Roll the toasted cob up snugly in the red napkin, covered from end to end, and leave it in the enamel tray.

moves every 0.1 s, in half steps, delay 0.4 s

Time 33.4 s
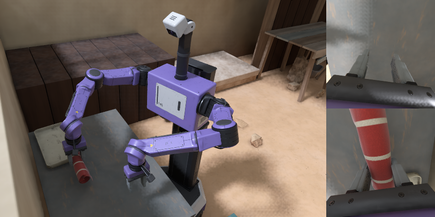C535 R408726457497600497415496448045e418660540 L484721419500600500414500450051e566648427

R388500596496496506500
R390500598496498508500
R392506598496498508500
R398516594498498506500
R412526584
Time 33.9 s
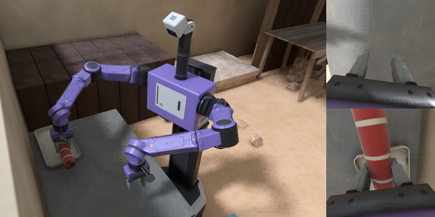C535 R388726475493600495416491446045e411659559 L484721419500600500414500450051e566648427

R433528569
R459520543
R480508522
hold
hold
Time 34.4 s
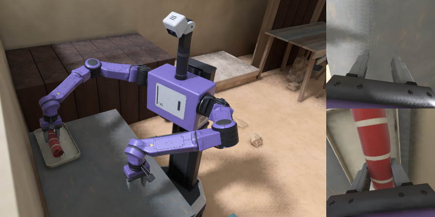C535 R365730496489599492418487444045e409661573 L484721419500600500414500450051e566648427

hold
hold
R500520500
R502540500
R508552504500500502500
R514550510
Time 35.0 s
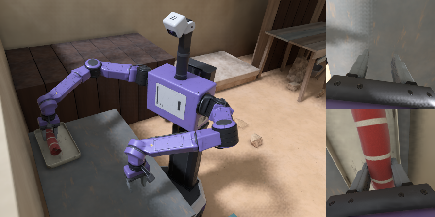C535 R361732500489599492418487444045e409662576 L484721419500600500414500450051e566648427

R522540516
R528530519
R528522519
R524516515
R514510510
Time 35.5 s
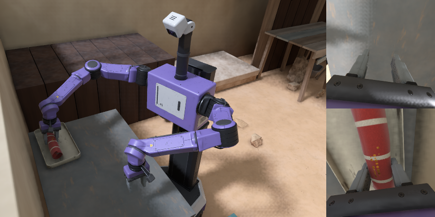C535 R362739500488599492418486445045e408664576 L484721419500600500414500450051e566648427

hold
hold
R502500500
Re500506502
hold
